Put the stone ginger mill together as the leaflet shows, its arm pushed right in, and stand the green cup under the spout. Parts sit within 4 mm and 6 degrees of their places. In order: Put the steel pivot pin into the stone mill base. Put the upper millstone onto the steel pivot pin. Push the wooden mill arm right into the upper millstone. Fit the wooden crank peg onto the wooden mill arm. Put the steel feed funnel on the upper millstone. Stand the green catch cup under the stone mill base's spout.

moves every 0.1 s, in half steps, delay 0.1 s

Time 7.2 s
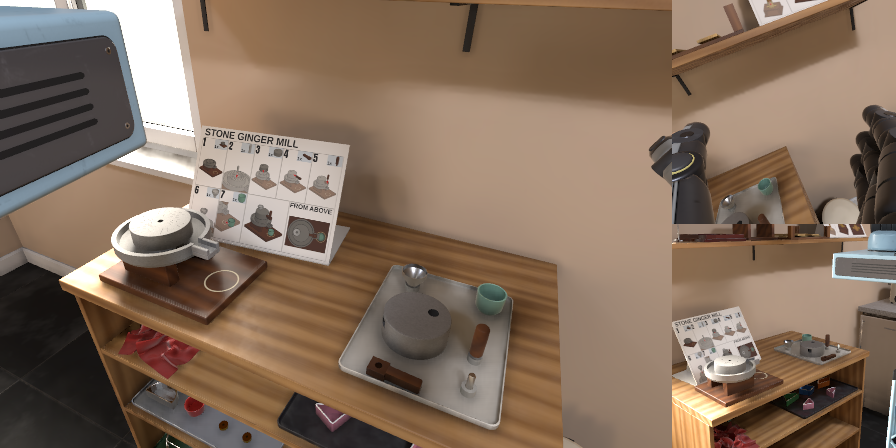C530 R588535315558507581574538444152t500408676i530590678m500590678r470590678e543416277

hold
R497506503497500501500t500503500i500497500m500497500r500497500
R492516510493498502500t500507500i500493500m500493500r500493500
R487534521484498505500t500510500i500490500m500490500r500490500
R481552531477498507500t500510499i500490499m500490499r500490499
R476564538470498509500t500509499i500490499m500490499r500490499
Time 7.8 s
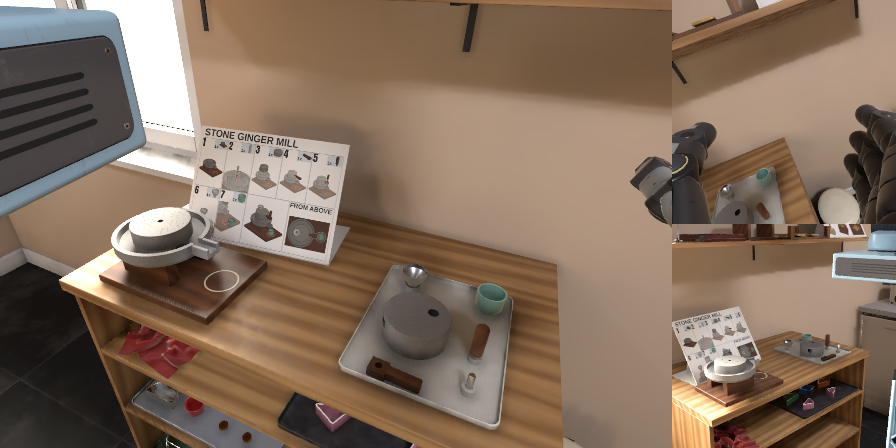C530 R586541318557515581574535442141t500416677i530581679m500581679r470581679e543416280

R472572543466498512500t500507500i500490500m500490500r500490500
R472572545464498513500t500507500i500490500m500490500r500490500
R472574545463498515500t500507500i500489500m500489500r500489500
R472574545463500515500t500507500i500489500m500489500r500489500
R472574545463500515500t500508499i500489500m500489500r500489500
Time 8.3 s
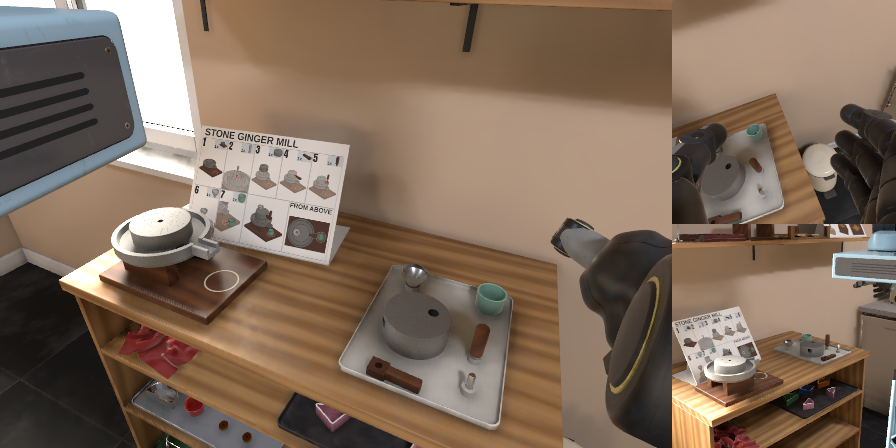C530 R578563330552547572572523434111t500428676i530563678m500563678r470563678e544416301

R472572545463502515500t500508499i500489500m500489500r500489500
R472572545463502517500t500509499i500488500m500488500r500488500e482500608
R472572545464504517500t500509500i500488500m500488500r500488500e478504613
R474572546464504517500t500510500i500488500m500488500r500488500
R474570546464506517500t500511500i500489500m500489500r500489500
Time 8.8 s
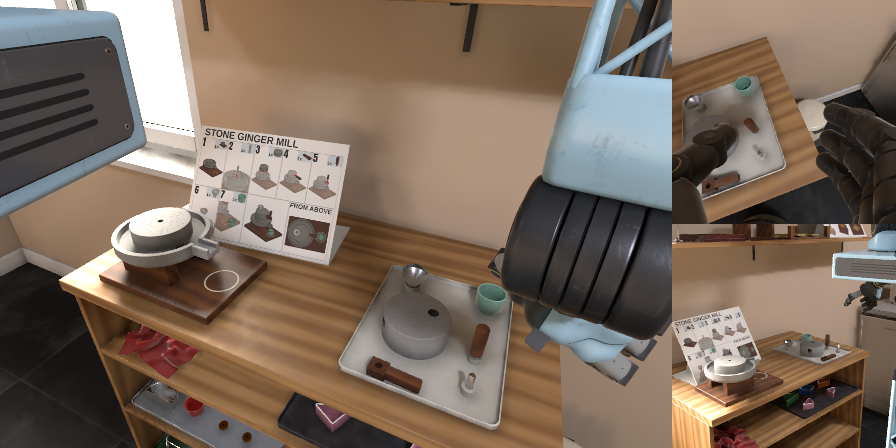C530 R570583341544573552568511428082t500440676i530546678m500546678r470546678e541419327

R476570547464506517500t500510500i500489500m500489500r500489500
R474572546464508517500t500510500i500488500m500488500r500488500
R476572547466508518500t500511500i500488500m500488500r500488500
R476568547469508517500t500512500i500489500m500489500r500489500e456534610
R479564543469508517500t500512500i500495500m500495500r500495500
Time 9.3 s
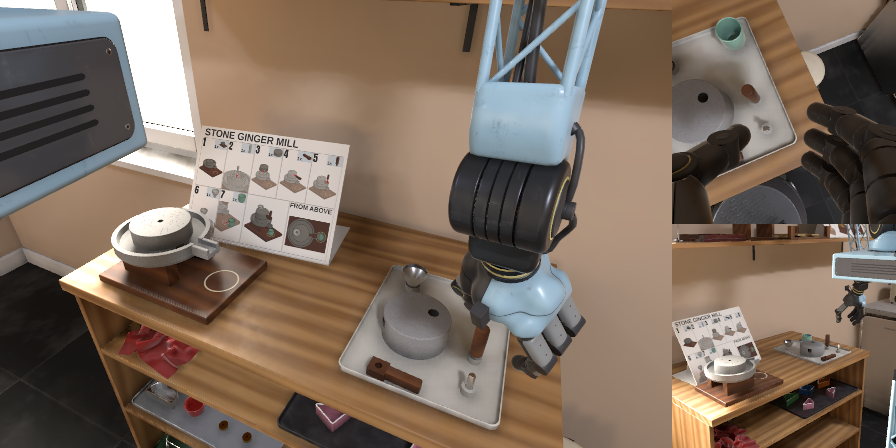C530 R564601351534590528563500423053t500454676i530530678m500530678r470530678e534424349

R483552537475508512500t500512500i500496500m500496500r500496500
R488536523482506509500t500512500
R494518513490504505500t500501500i500499500m500499500r500499500
Rt500507498i500495499m500495499r500495499
Rt500502500i500500501m500500501r500500501
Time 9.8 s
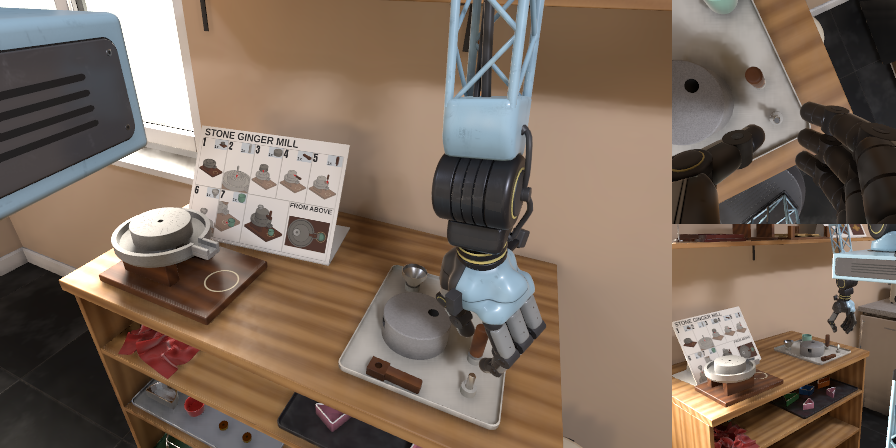C530 R560612358526596511560493420035t500467676i530525678m500525678r470525678e527431366

R500500500t500504500i500501500m500501500r500501500
Rt500503501
R502510501t500503499i500499499m500499499r500499499
R501522503t500510497i500494498m500494498r500494498
R503546503t500502500i500501500m500501500r500501500
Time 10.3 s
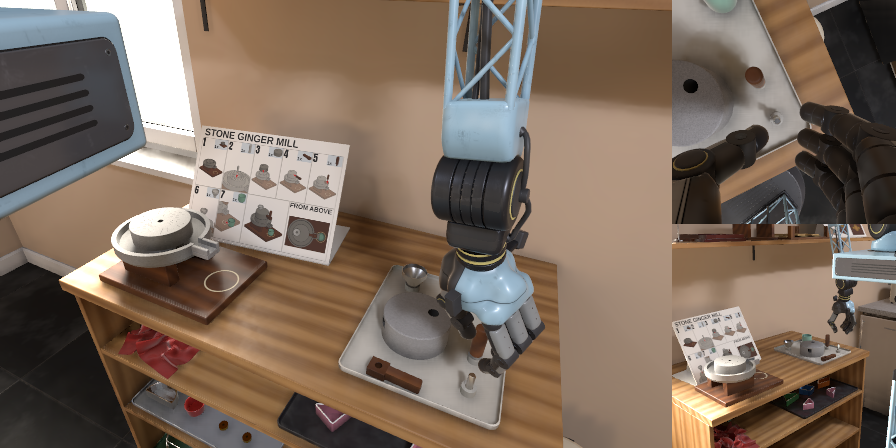C530 R560613358526596511560493420029t500472675i530524678m500524678r470524678e527432366

R504570506t500504500i500499500m500499500r500499500
R502582505t500497502i500503501m500503501r500503501e518582517
R501578503e514580515
R500560500e505562516
R500538500e504540508
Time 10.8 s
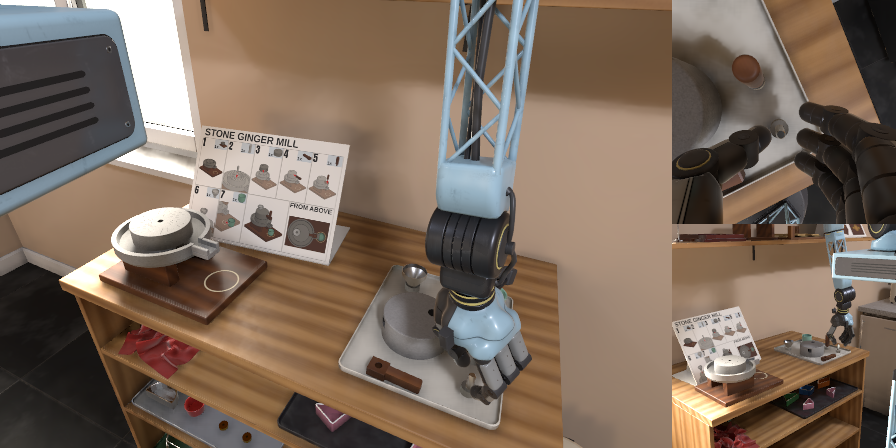C530 R561631359526596511560493420027t500474676i530524678m500524678r470524678e531449369

R500518500e501520504
Re499508504
R500500500
hold
Rt500502500m500498500r500498500
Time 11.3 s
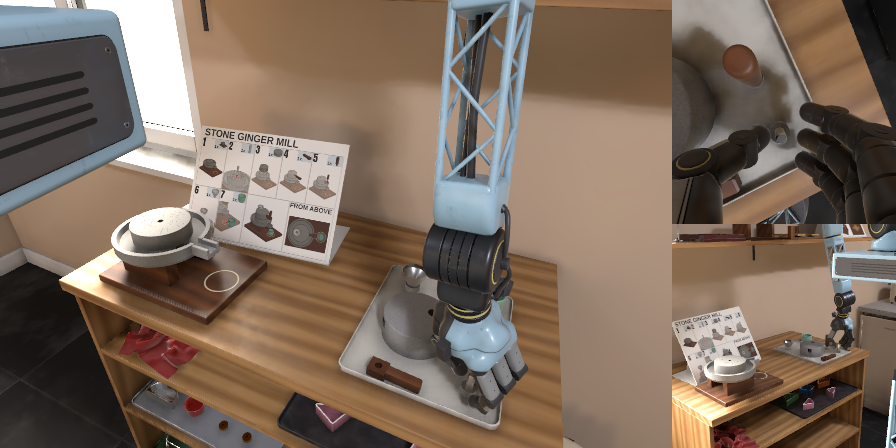C530 R561635359526596511560493420028t500473676i530524678m500524678r470524678e531455371

Rt500508500m500490500r500483494
hold
Rm500490499r500483493
Rm500491499r500484492
Rr500485491
Rm500491498r500485490
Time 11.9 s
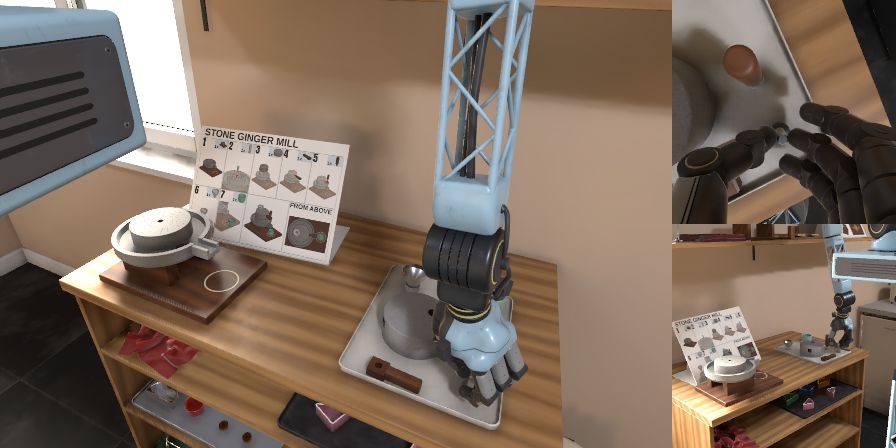C530 R561635359526596511560493420010t500480676i530524678m500513678r470503670e531455371

Rt500503499m500489497r500488491
Rt500505499m500486495r500491492
Rt500507498m500485494r500494493
Rt500509497m500485493r500496494
Rt500511496m500486493r500497494
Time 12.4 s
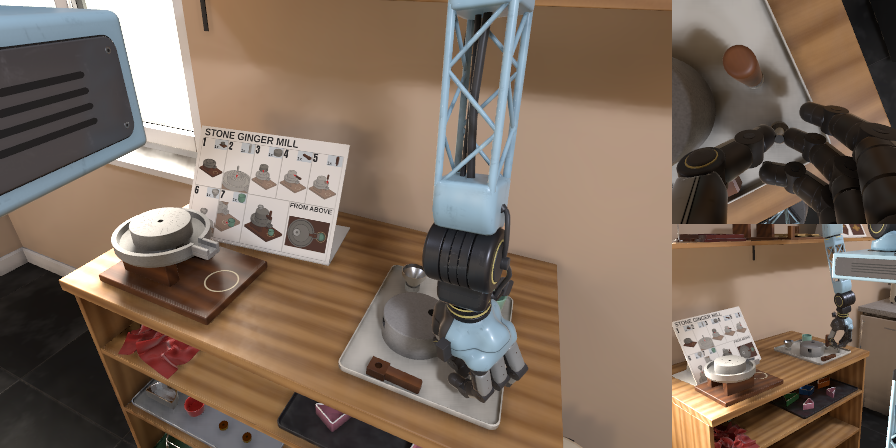C530 R561635359526596511560493420007t500479677i530524678m500509678r470486656e531455371

hold
hold
R500494500
R500484500
R500472500
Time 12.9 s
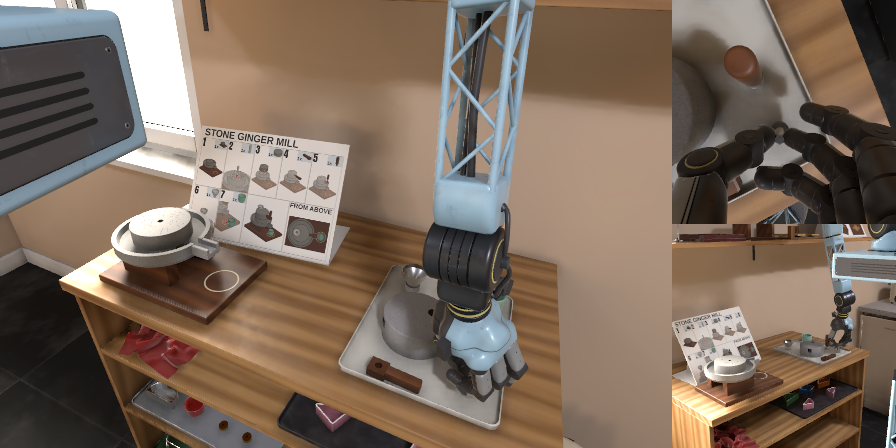C530 R561634359526596511560493420007t500479677i530524678m500509677r470483650e531453371

R498464499
R488452504499498502500e488452498
R475438512499494502500e475438506
R449438525500488500500e457440526
R423452539500484500500e445454542
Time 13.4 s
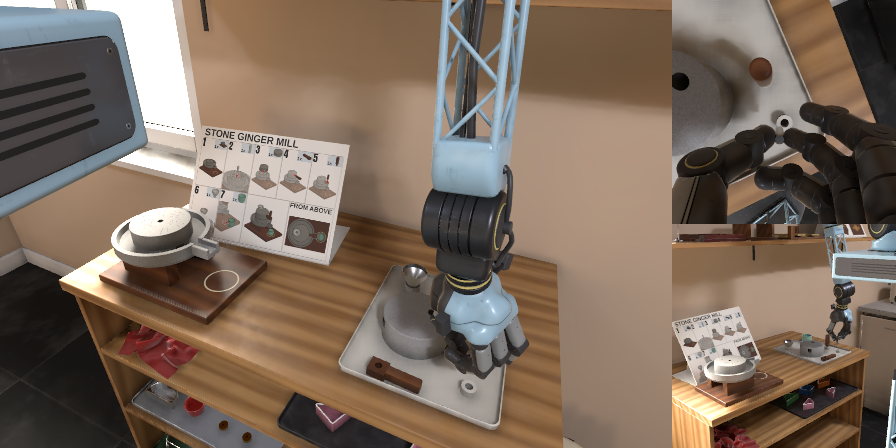C530 R557622361526596512562493422007t500479677i530524678m500509677r470483650e528443371

R407466548500482500500e434468558
R402476551500480500500e428478562
R400480550500478500500e423484562
R400482550500478500500e420486559
R400484552500480500500e420488555
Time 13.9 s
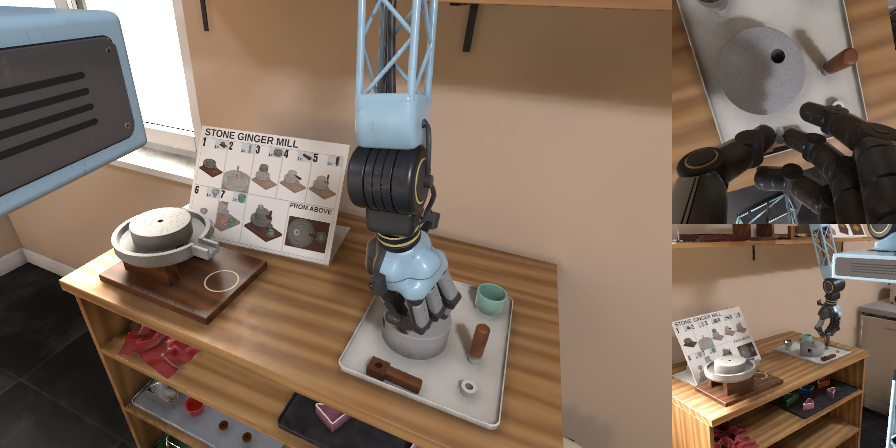C530 R532614373523596517575493435007t500479677i530524678m500509677r470483650e510434385

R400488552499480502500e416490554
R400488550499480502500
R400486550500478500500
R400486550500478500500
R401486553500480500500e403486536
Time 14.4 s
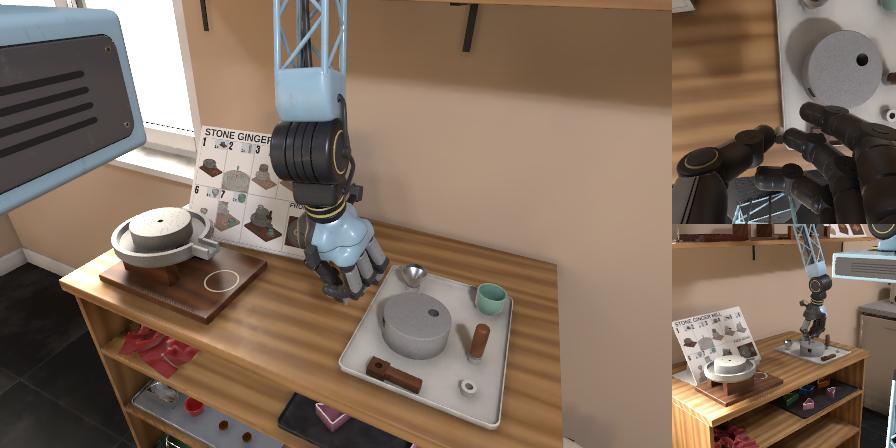C530 R505610387520596521587493450007t500479677i530524678m500509677r470483650e487431399

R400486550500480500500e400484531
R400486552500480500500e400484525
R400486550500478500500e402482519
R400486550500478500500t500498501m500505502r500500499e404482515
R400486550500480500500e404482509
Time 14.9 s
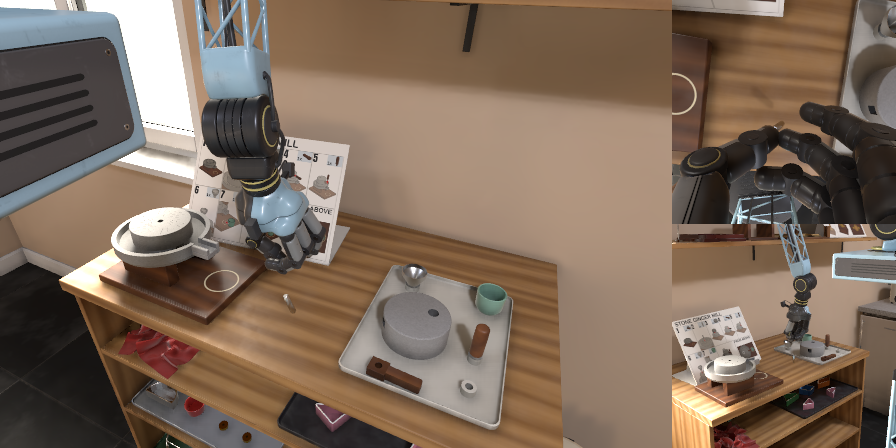C530 R478606400516596524594493468000t500484675i530524678m500503675r470483650e461427407

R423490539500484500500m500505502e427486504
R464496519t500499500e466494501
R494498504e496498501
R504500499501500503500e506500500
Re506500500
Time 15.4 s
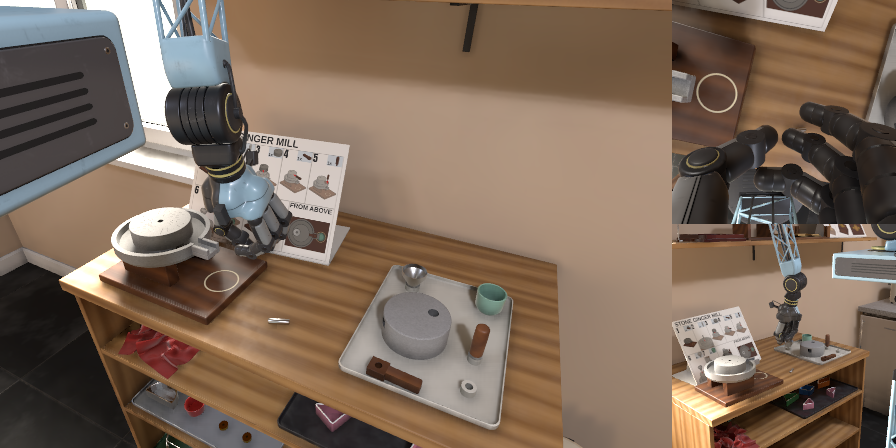C530 R466604407514596525597493476003t500481676i530524678m500508677r470483649e446424408

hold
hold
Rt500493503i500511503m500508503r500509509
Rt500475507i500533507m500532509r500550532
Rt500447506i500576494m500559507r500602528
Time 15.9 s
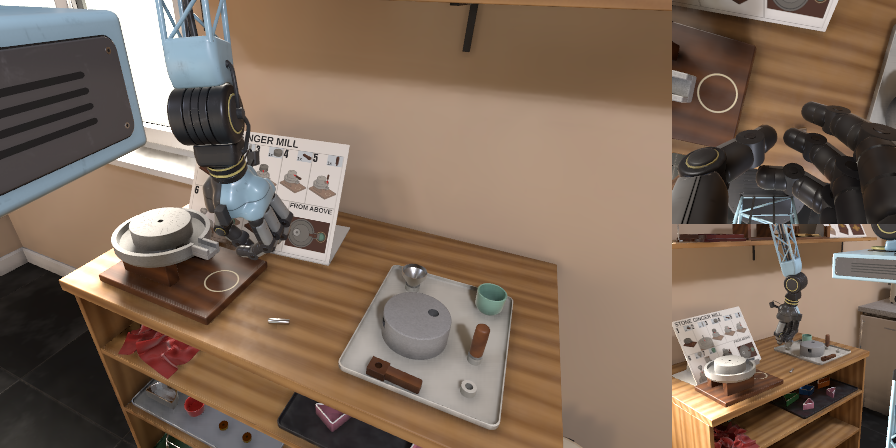C530 R466605407513596525597493477011t500478677i530530680m500512679r470488655e446424408

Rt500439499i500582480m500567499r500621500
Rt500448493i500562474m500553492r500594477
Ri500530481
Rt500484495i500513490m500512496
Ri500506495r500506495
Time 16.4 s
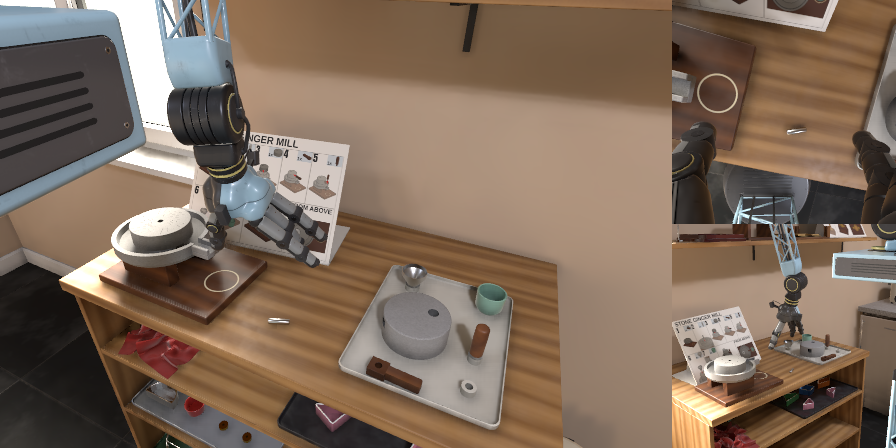C530 R466604407513596525597493477152t500412677i530621660m500589679r470621660e446424408

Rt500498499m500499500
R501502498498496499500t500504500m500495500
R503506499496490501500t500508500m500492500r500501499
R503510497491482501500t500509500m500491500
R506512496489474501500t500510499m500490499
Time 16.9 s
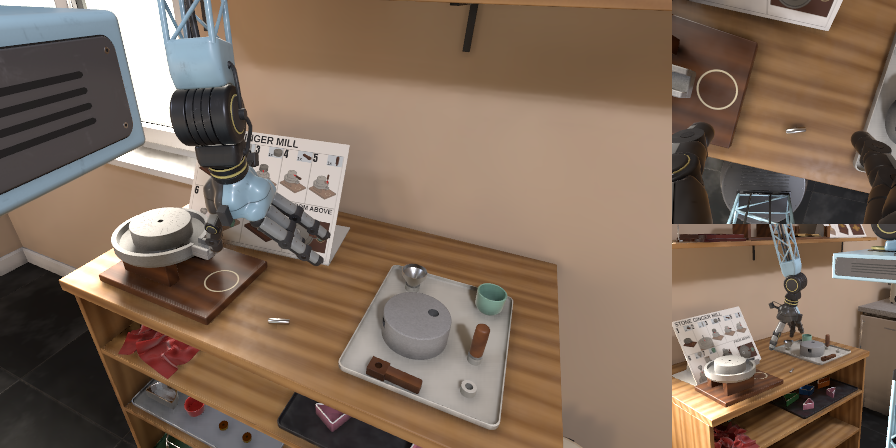C530 R466606406511597523598493484143t500415677i530625657m500582679r470624658e448425408

R506514496487468500500t500509499m500490499
R504516495484464499500t500507499m500490499
R506518496484464499500t500506500m500490500
R506518496484466497500t500506500m500489501
R506518494484466497500t500507500m500489501
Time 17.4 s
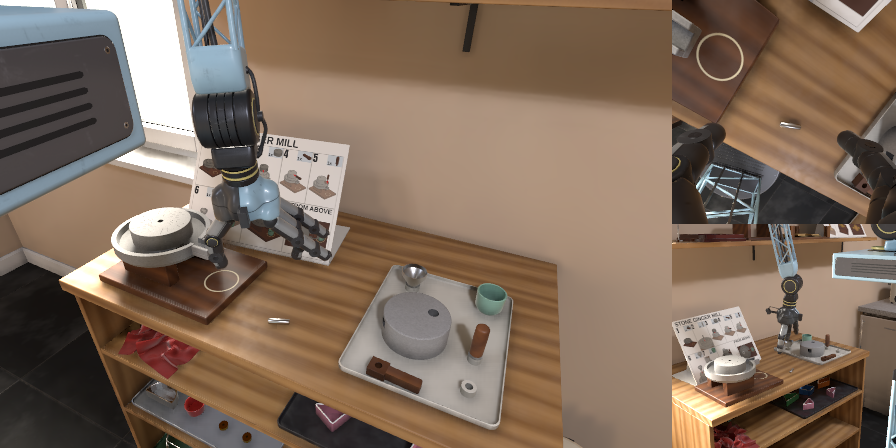C530 R467610405507599514599491513118t500425676i530625657m500567678r470623658e449426409

R504518495485464495500t500508499m500488500
R504518495486464493500t500508500m500489500
R503518497486464493500t500508500m500489500
R504518495486466491500t500509500m500489496
R504516495489466490500t500509500m500489491
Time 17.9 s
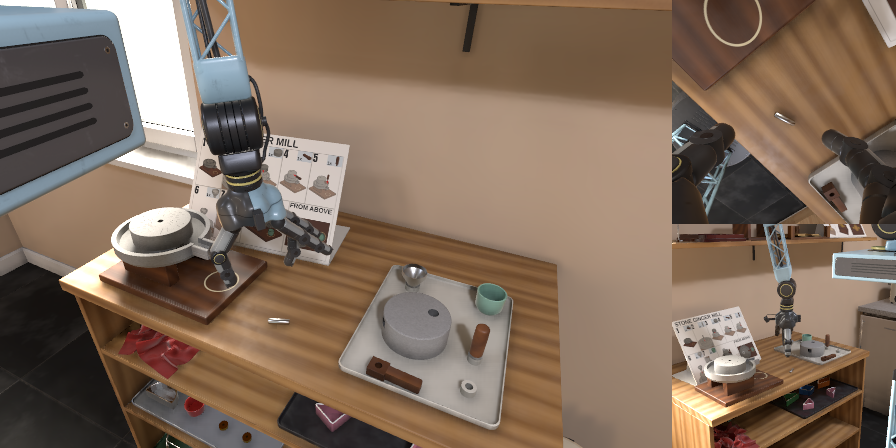C530 R468615404509600503588490546091t500436676i530625657m500550678r470623658e444431411

R502516494489464490500t500510500m500489486
R502518494487464489500t500510500m500490486
R504518495489464488500t500509499m500490491e410540509
R504518495490464486500t500510494m500490496
R500518494492464487500t500510489m500490499
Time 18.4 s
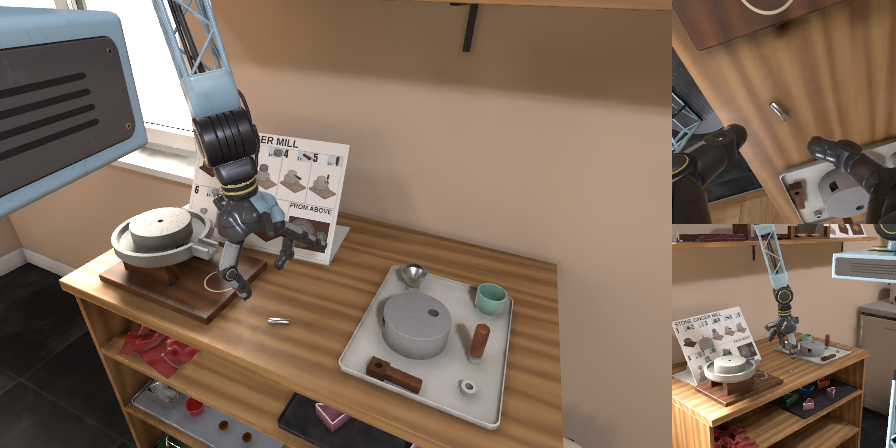C530 R470620402518598497567489573059t500449676i530625657m500532661r470623658e428439414

R500518494493466485500t500511485m500494499
R504518495493466483500t500510487m500496500
R502518494495464484500t500510492m500498500
R501520492497464484500t500508497
R501520490497464484500t500506500
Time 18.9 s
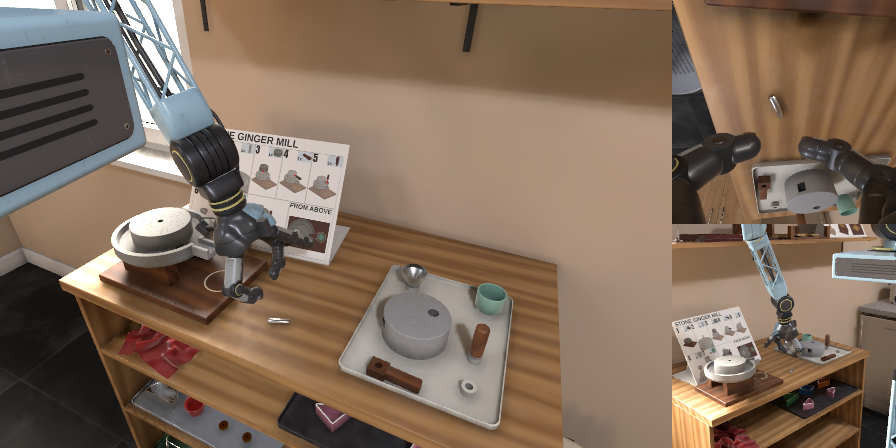C530 R471624400532595499538488592034t500467658i530625657m500524660r470623658e400454413

R503518492497466484500t500505500
R503516492499468485500t500503500m500499499
R502514494500474487500t500504499i500498502m500496498r500500499
R501510496501482490500t500502500i500499500m500501500r500502498e424562457
R501504498m500499500r500502498e453536471
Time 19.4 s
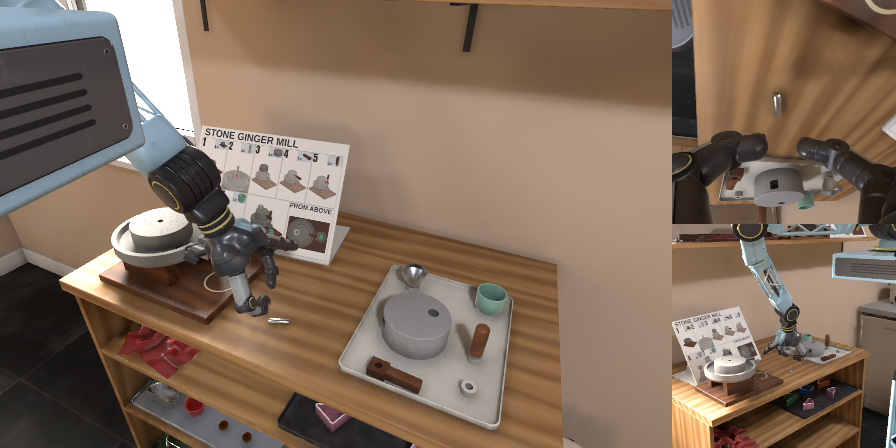C530 R472629399543590509508487599025t500473658i530624658m500521659r470621660e368478401

R501502498501496498500t500501500i500501499m500502501r500505496e479518487
Rt500501500
Rr500503497
hold
hold
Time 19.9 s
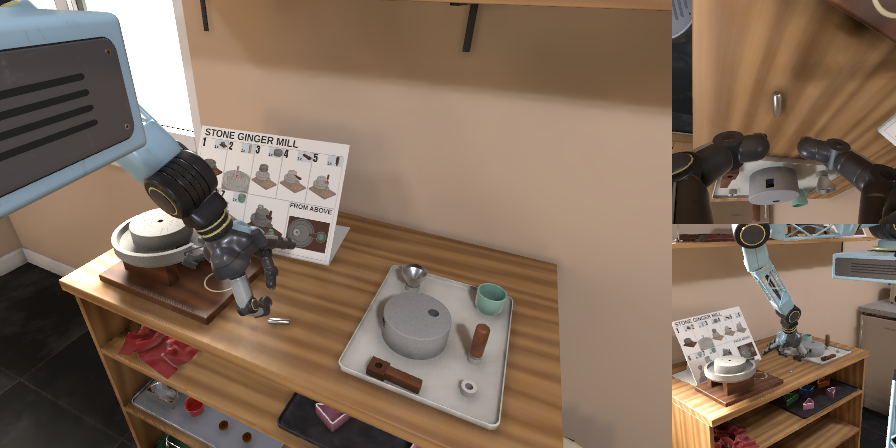C530 R472629399543590509507486599026t500474658i530625657m500523660r470625657e365480399

R500512500
R502524501500498500500
R504542499500494500500
R503554499
R502550501500496500500
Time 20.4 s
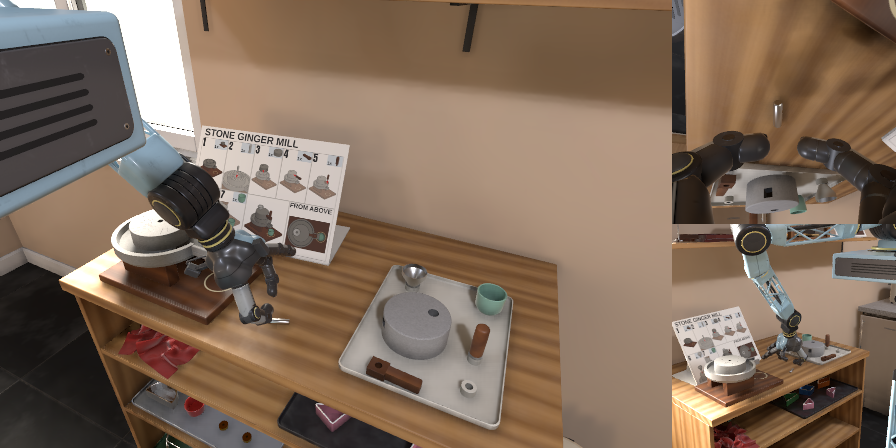C530 R472636399543590510504487599026t500474658i530625657m500523660r470625657e365485398

R502538501
R501524498
R498516499502500501500
R500508500
hold
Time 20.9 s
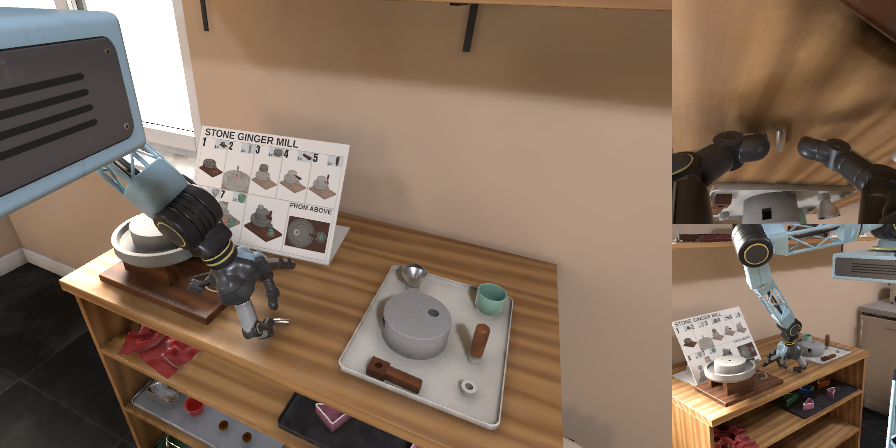C530 R472644399543590511503486599026t500474658i530625657m500523660r470625657e365495397

hold
hold
R500502500
R498506499500502500500
R498508499
R500508500
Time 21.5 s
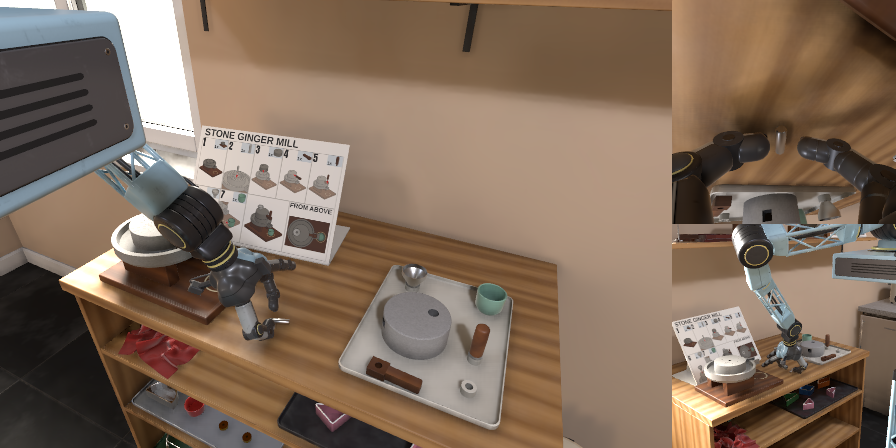C530 R472644399543590511504486599026t500474658i530625657m500523660r470625657e366495397

R500508500e496512494
R500508500
R500506500
R500500500
hold
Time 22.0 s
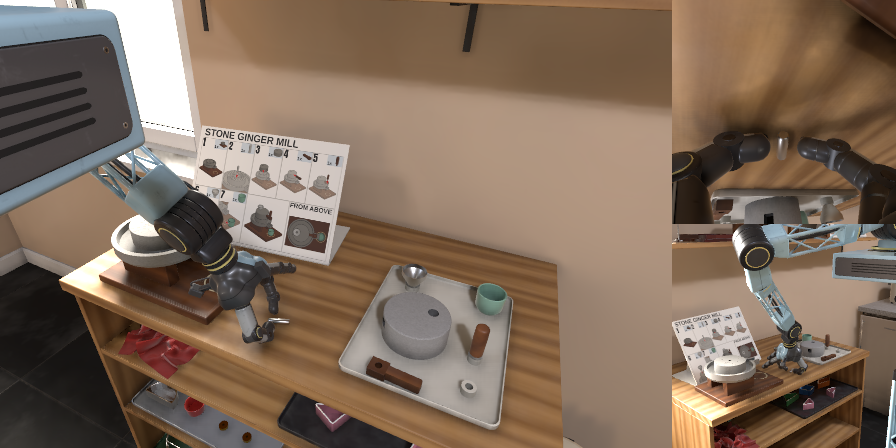C530 R472646398543590511504486599025t500475657i530625657m500523660r470625657e365497397

hold
hold
hold
hold
Rt500503500m500497500
Rt500505500m500495500
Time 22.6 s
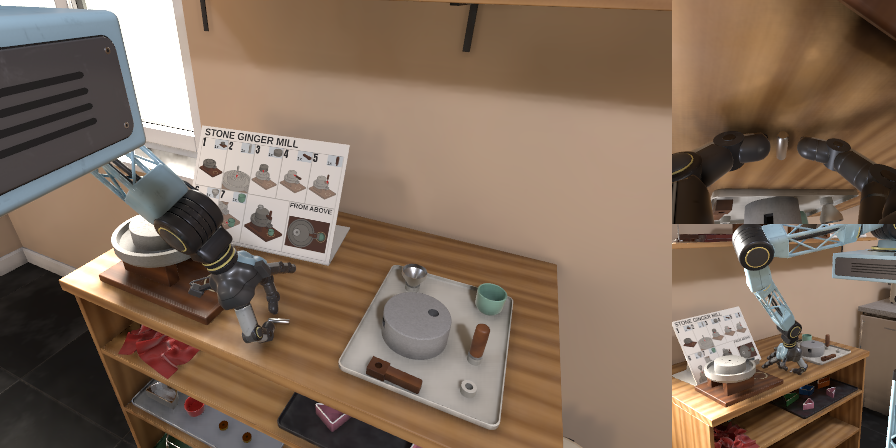C530 R472646399543590511504486599025t500475657i530625657m500523660r470625657e365497397

hold
Rt500504500m500495500
Rm500495500
Rt500503500m500495500
Rt500503500m500495500
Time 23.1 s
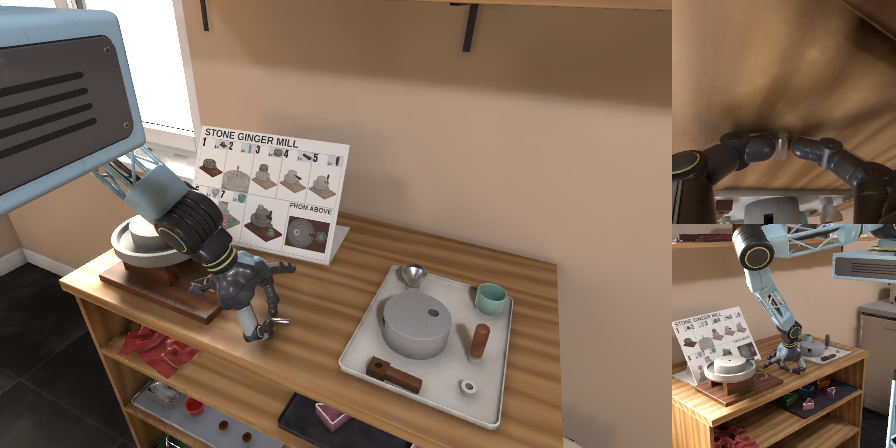C530 R472646399543590511504486599013t500480658i530625657m500516660r470625657e365497397

Rt500504500m500495500
Rt500504500m500495500
Rt500504500m500495500
Rt500500499m500499499
Rt500501498i500498502m500496497r500497502
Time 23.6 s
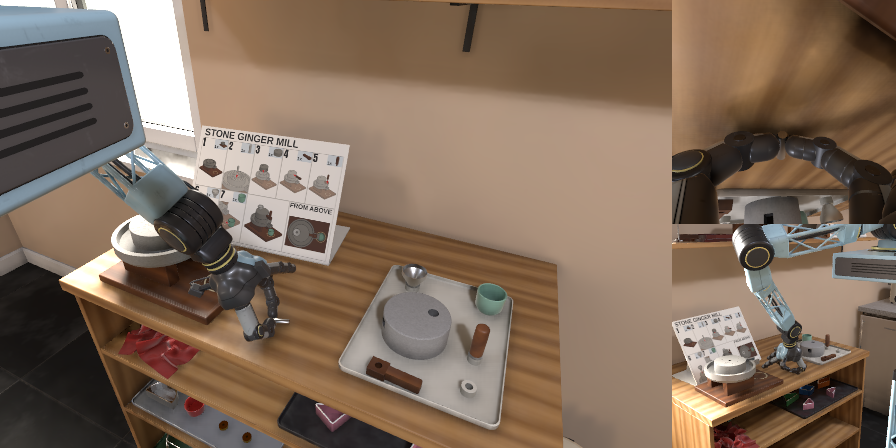C530 R472646399543590511504486599004t500483659i530625657m500511661r470625657e365497397

R502500501t500503497i500493506m500493495r500493506
Rt500504497i500493506r500493506
Ri500492506m500493496r500492506
Rt500505498i500492506m500492496r500492506
Ri500492506r500492506
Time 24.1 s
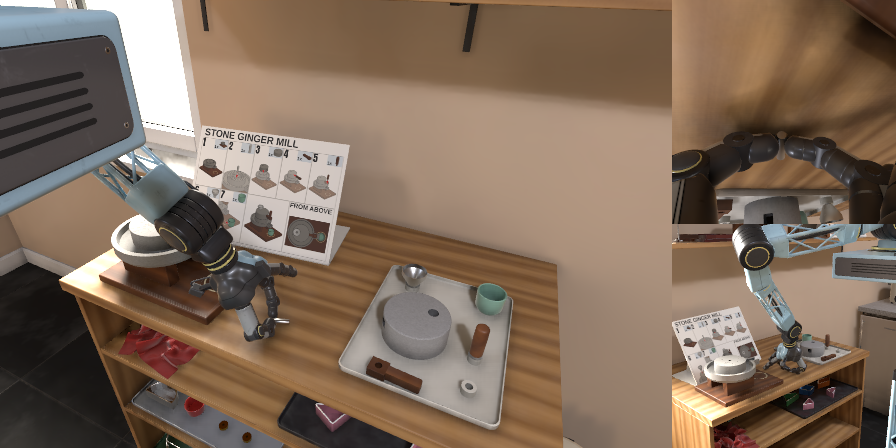C530 R472646399543590511504486599005t500483658i530615665m500511660r470615665e365497397

Ri500492505r500492505
Ri500492505r500492505
Rt500505497i500492505r500492505
Ri500492505r500492505
Ri500492505r500492504
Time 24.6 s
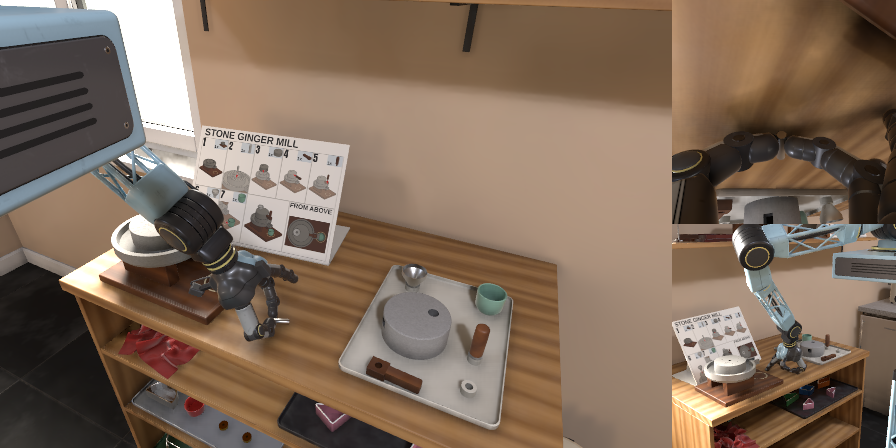C530 R472646399543590511504486599004t500483658i530606671m500511660r470604672e365497397

hold
R501496498i500494503r500496502
R501488498i500496502r500497501
R500478500
R500468500i500496502r500498501
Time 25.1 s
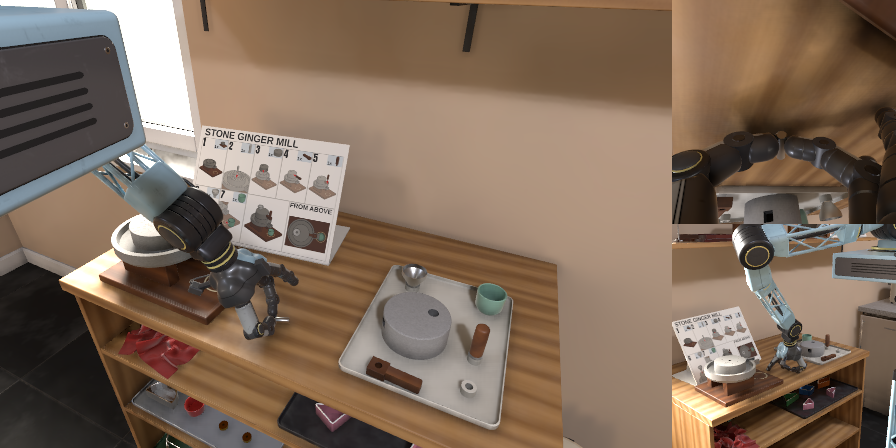C530 R472644399543590511504486599004t500483658i530601674m500511660r470596676e365496397

R491454508498506506500e520436522
R475442517499512516500e544396538
R466440524500518525500
R463450527501520528500e602366554
R462458529502522530500e619378547
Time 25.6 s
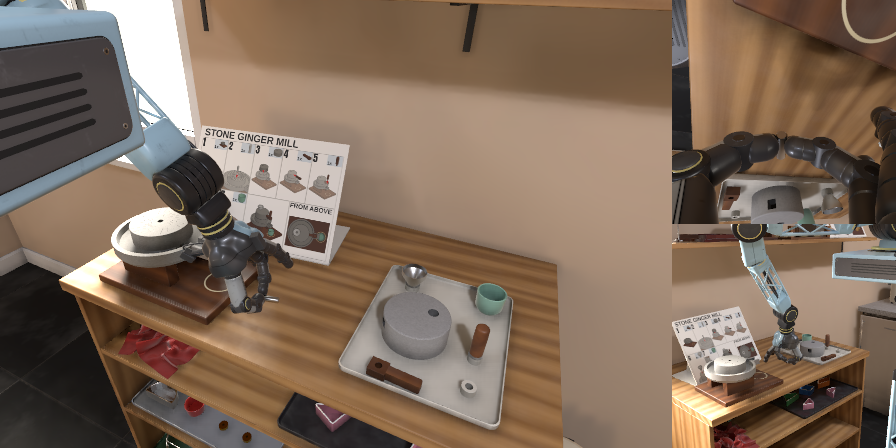C530 R466631402532594508515487598004t500483658i530597676m500511660r470595676e373476404

R458462530504522531500e628382540
R457462532506524532500e639388531
R459466532505524534500e638402522
R457466532507524534500e629418513
R455468533510522533500e614432506
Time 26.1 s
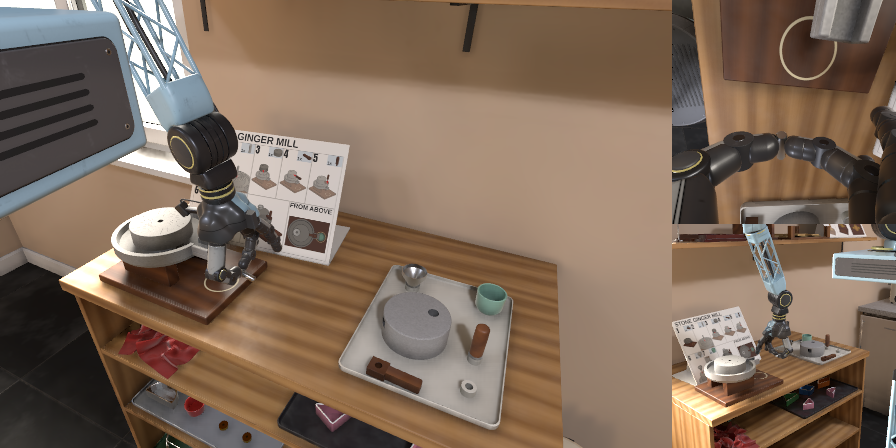C530 R453620411505599509540489591004t500483658i530597676m500511660r470595676e408443413

R455468531512522532500e599446500
R456470529513524530500e590458497
R456470529515524531500e575466496
R456470529517524531500e558476497
R454470529517524529500e547484497
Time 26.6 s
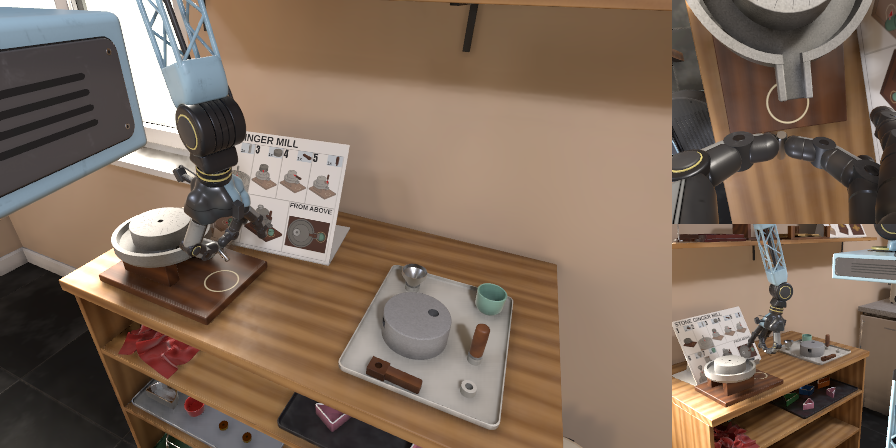C530 R442613419485596521559491580004t500483658i530597676m500511660r470595676e425434412

R454470529518524527500e537490498
R454470529521524526500e530496500
R454472529521524524500e523502501
R454472529523524525500e518508504
R454472529524524523500
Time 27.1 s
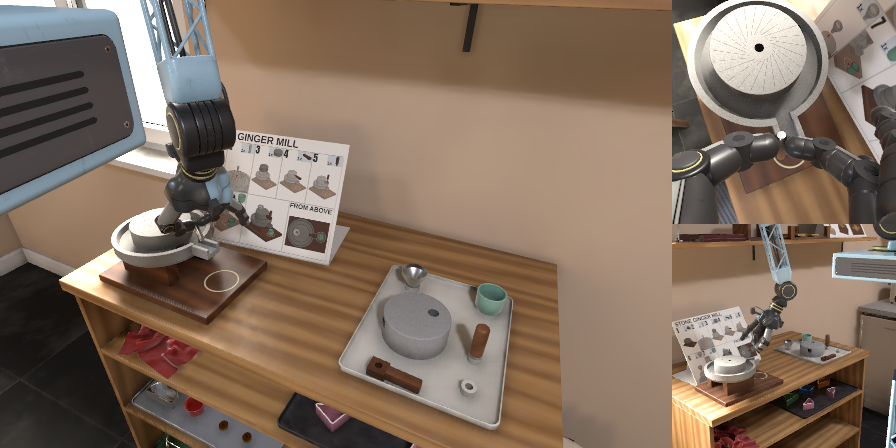C530 R429604428470584545578495562004t500483658i530597676m500510660r470595676e433432412

R454472529524524521500
R454472529527524520500
R455474527528524518500
R453476526528524518500e487538513
R452478528528526516500
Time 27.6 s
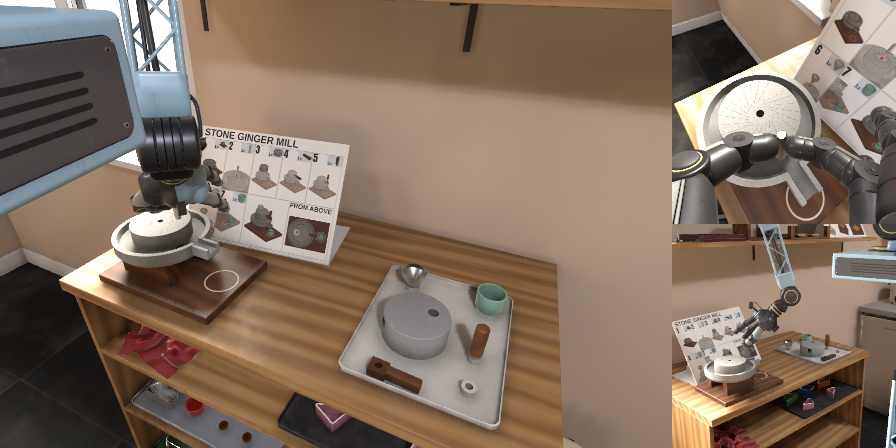C530 R418597435469568566589497545004t500483658i530597676m500510660r470595676e434435413

R452486528529526514500
R453496526530524512500
R455514525528522512500
R463530521525520508500e477596517
R479538512515512505500e479580512
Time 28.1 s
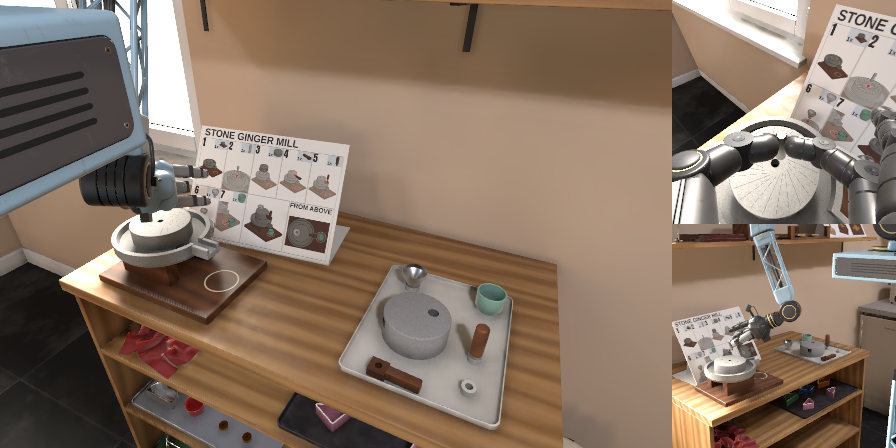C530 R406596443479547586597500524004t500483658i530597676m500510660r470595676e429450417

R490532503508506503500
R496518499
hold
hold
hold
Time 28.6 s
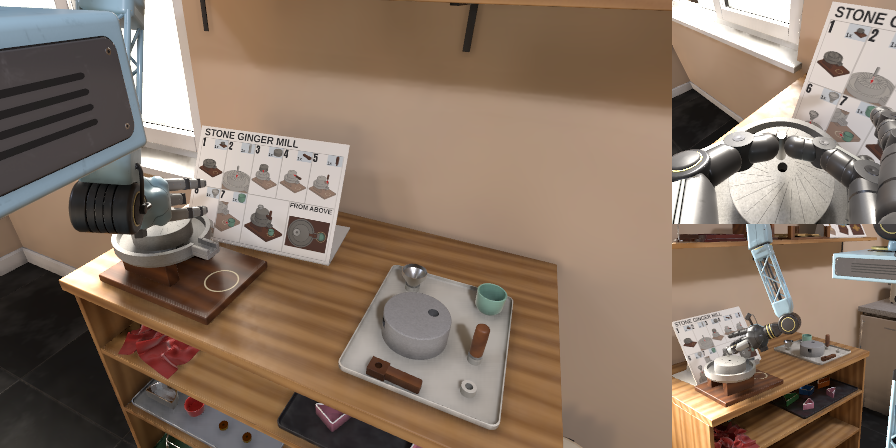C530 R404601444482542589598500520004t500483658i530597676m500510660r470595676e426462419

R503504499
R505510498
R506514496498500499500
R504512495
R503508497
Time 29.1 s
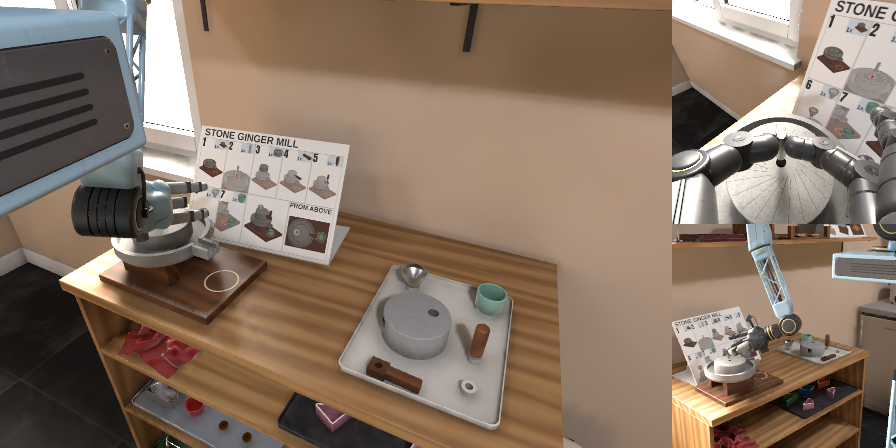C530 R405603443482543588598500520004t500483658i530597676m500510660r470595676e426463419

hold
hold
hold
R501500498
R501502498501500503500
R501506498503500503500
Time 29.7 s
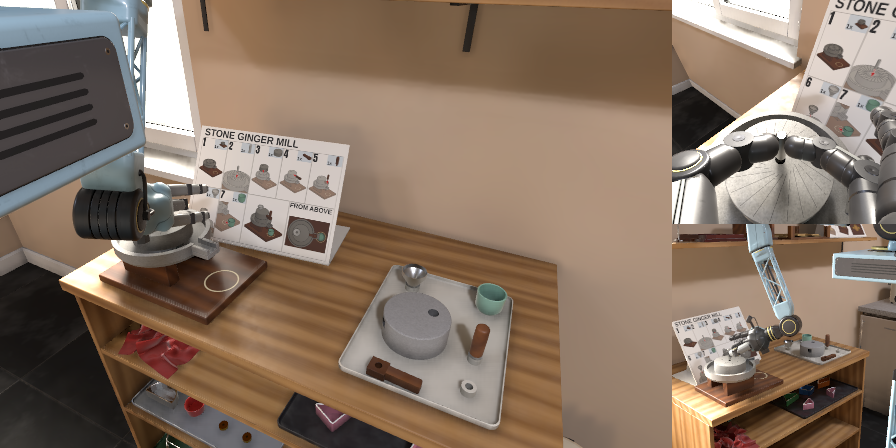C530 R405604443482543588598500520004t500483658i530597676m500510660r470595676e426465419

R501506498
R500506500
R500506500
R500506500
R500506500
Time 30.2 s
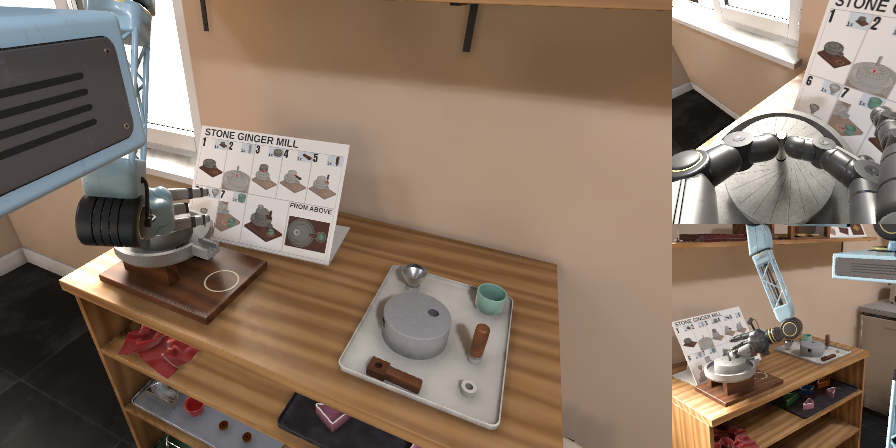C530 R405606443482542589598501520004t500483658i530597676m500510660r470595676e427468419

R500506500
R501506498
R501506498
R500506500
R500506500
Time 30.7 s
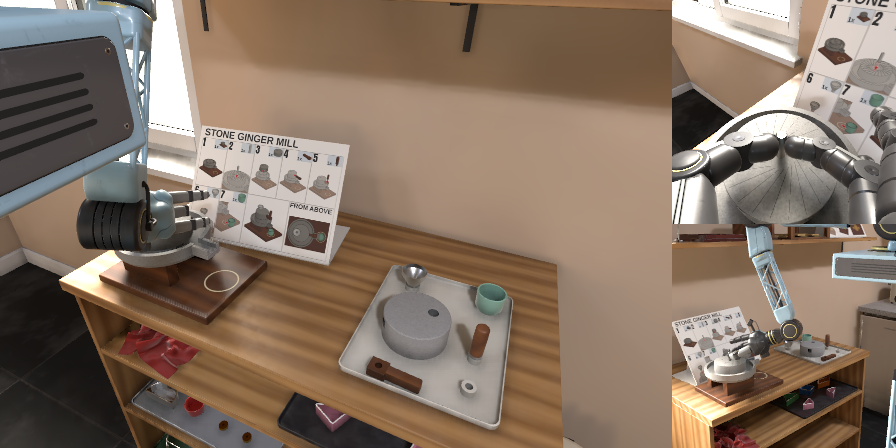C530 R405608442482542589598501520004t500483658i530597676m500511660r470595676e427469419

R500506500
hold
hold
hold
Rt500503498i500499500m500496498
Rt500500499i500499500m500499500
